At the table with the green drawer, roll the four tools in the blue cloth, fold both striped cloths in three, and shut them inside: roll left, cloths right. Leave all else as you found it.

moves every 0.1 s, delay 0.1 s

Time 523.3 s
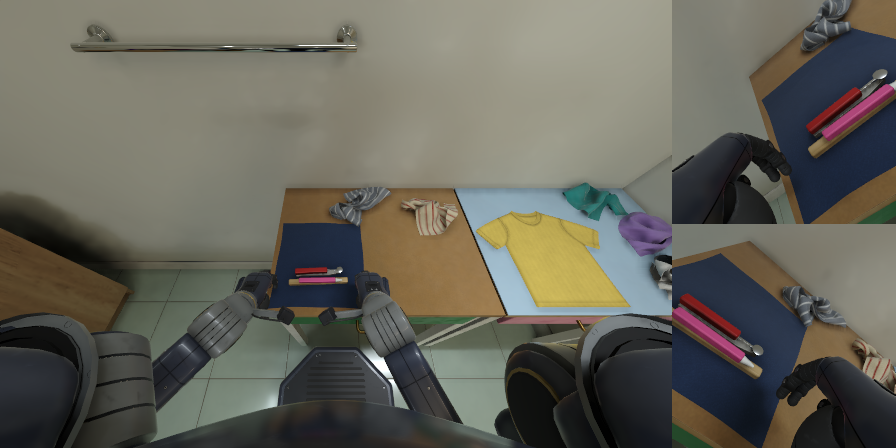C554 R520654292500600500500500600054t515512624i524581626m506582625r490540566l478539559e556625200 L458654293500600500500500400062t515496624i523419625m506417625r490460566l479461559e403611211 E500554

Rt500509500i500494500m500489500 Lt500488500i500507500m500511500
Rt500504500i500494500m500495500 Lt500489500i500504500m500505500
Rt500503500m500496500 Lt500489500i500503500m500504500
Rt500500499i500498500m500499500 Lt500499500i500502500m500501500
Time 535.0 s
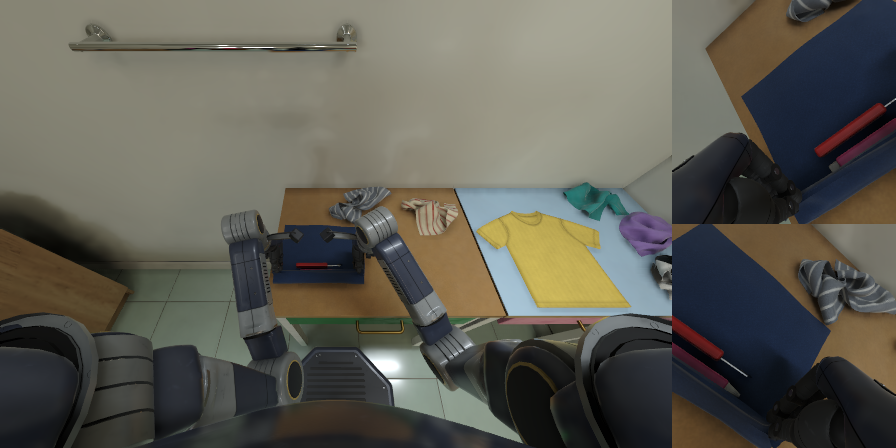C555 R519656316500591459500541591000t515541626i524550626m505549626r490543556l478542551e560634256 L459656316500591459500459409000t515458625i523453624m504454624r490457556l478458551e473632246 E500554

hold
hold
hold
hold
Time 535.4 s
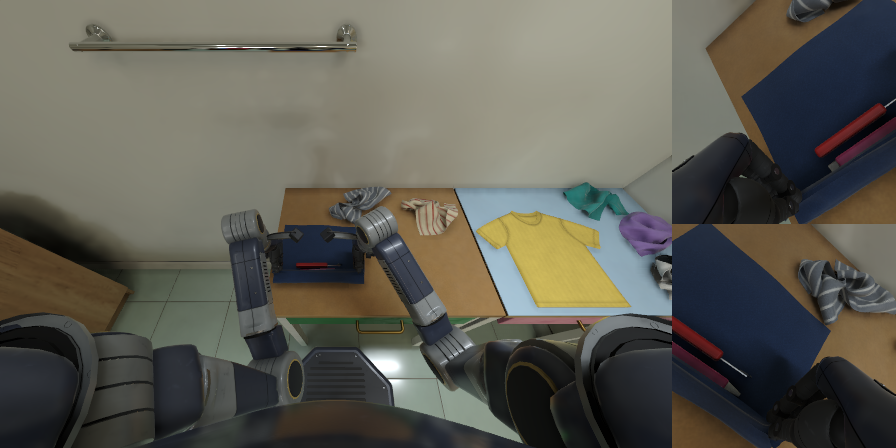C555 R519656316500591459500541591000t515541626i524550626m505549626r490543556l478542551e560634256 L459656316500591459500459409000t515458625i523453624m504454624r490457556l478458551e473632246 E500554

hold
hold
hold
hold
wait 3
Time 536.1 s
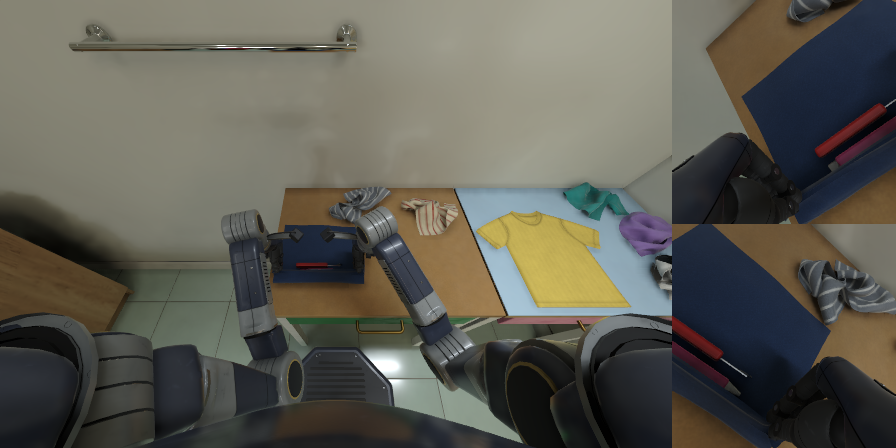C555 R519656316500591459500541591000t515541626i524550626m505549626r490543556l478542551e560634256 L459656316500591459500459409000t515458625i523453624m504454624r490457556l478458551e473632246 E500554

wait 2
R500500501 L500500501
R500500503499500500500 L500500503499500500500
R500501505498500500500 L500501505498500500500
R500501507498500500500 L500501507498500500500
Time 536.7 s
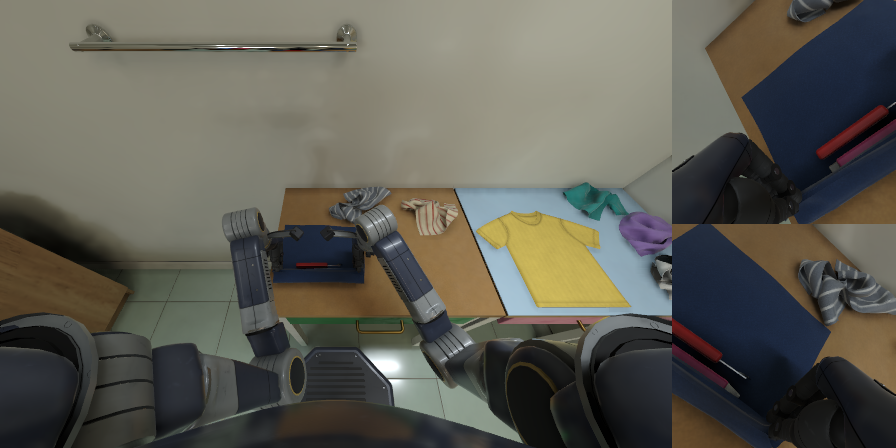C555 R519656317500591459500541591000t515541626i524550626m505549626r490543556l478542551e560633257 L459656317500591459500459409000t515458625i523453624m504454624r490457556l478458551e474631248 E500554

R500501508498500500500 L500501508498500500500
R501501508498500500500 L500501508498500500500
R501501507498500500500 L499502507498500500500
R500501507498500500500e504495512 L500501507498500500500
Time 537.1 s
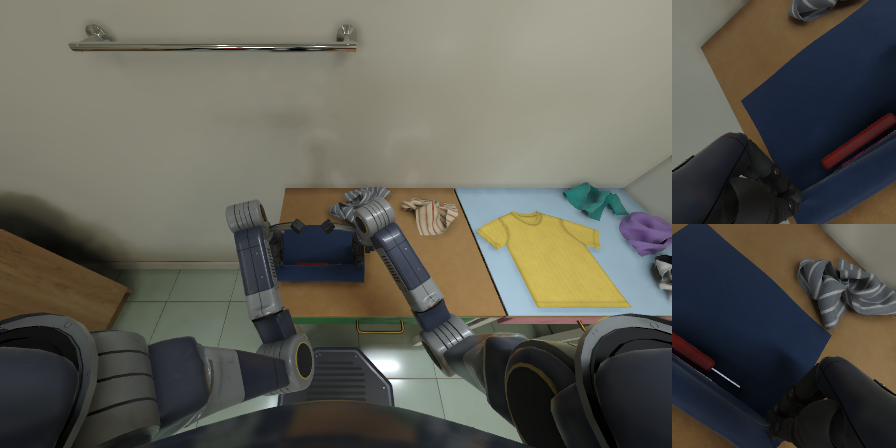C555 R519657320500590456500544590000t515541626i524550626m505549626r490543556l478542551e561632262 L459657320500589455500455411000t515458625i523453624m504454624r490457556l478458551e478629253 E500554

R500502507498500500500 L500501507498500500500
R501502508498500500500 L500503507
R500503507 L499503507499500501500
R500504506499500500500 L499503506499500501500
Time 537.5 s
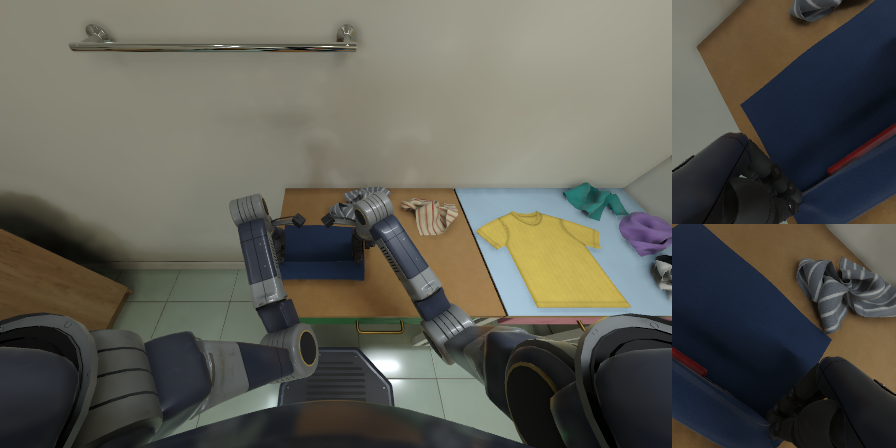C555 R519658324500588452500548588000t515541626i524550626m505549626r490543556l478542551e561630266 L459658324500588452500452412000t515458625i523453624m504454624r490457556l478458551e480627257 E500554

R500504506498500500500 L500504506499500500500
R500503506 L500504506499500500500
R500504505 L499505505499500500500
R500506504 L500506504
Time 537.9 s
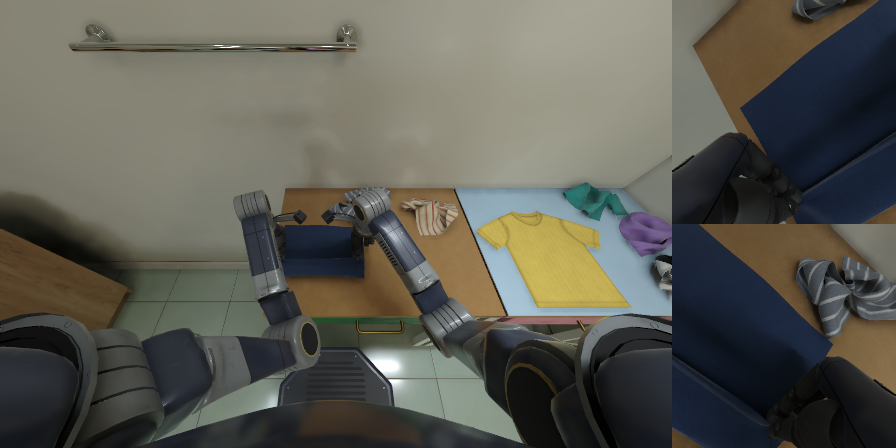C555 R519660327500587450500550587000t515541626i524550626m505549626r490543556l478542551e561629269 L459660327500587450500450413000t515458625i523453624m504454624r490457556l478458551e480626261 E500554

R500506503500500500500 L500506503500500500500
R500506502 L500506502
R500505502 L500505501
R500504501 L499504501
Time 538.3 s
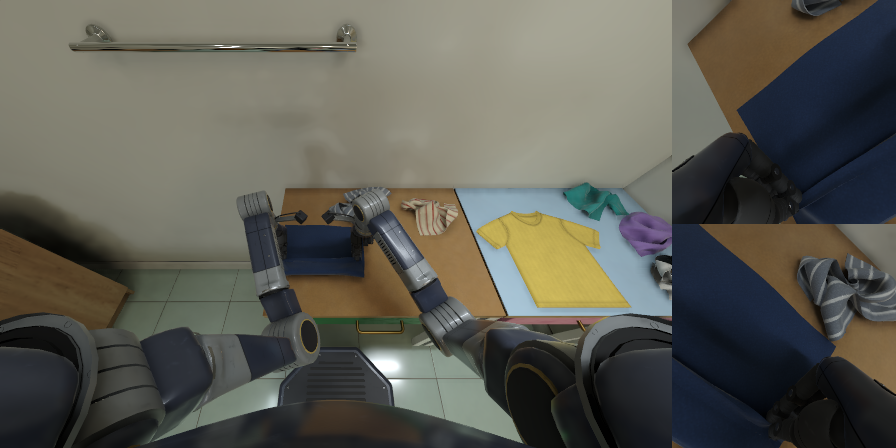C555 R519663329500587450500550587000t515541626i524550626m505549626r490543556l478542551e561629270 L459663329500587450500450413000t515458625i523453624m504454624r490457556l478458551e480626262 E500554

R500502500 L499502500
hold
hold
hold
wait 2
